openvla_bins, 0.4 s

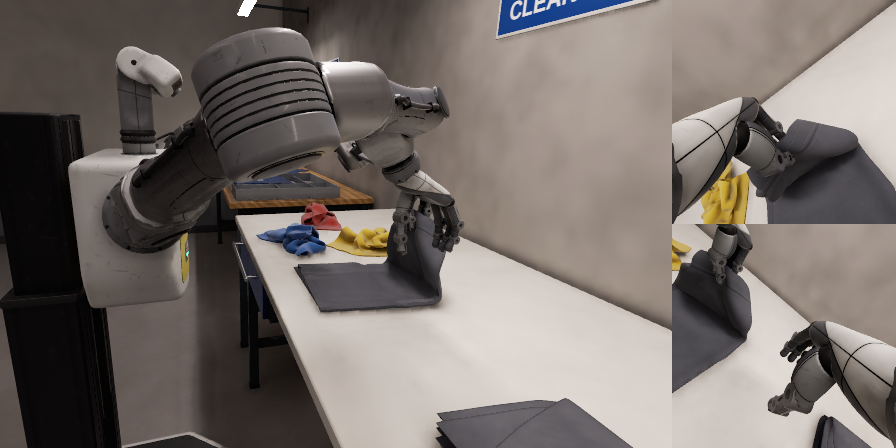R 156 37 750, -3 97 25, 91 -8 41, 69, tips 12 9 134, 25 94 135, 7 94 136, -12 94 132. L 202 1 997, -3 97 24, -94 5 -33, 1, tips 16 -37 134, 27 -54 136, 2 -54 137, -11 -50 131. Base. Camera 1227, 3 -97 -24

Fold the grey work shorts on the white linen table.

128 128 128 128 128 128 169 128 128 128 128 128 128 128 128 128 128 128 128 129 128 128 128 128 128 0 128 128 128 128 128 128 128 128 128 128 128 128 128 128 128
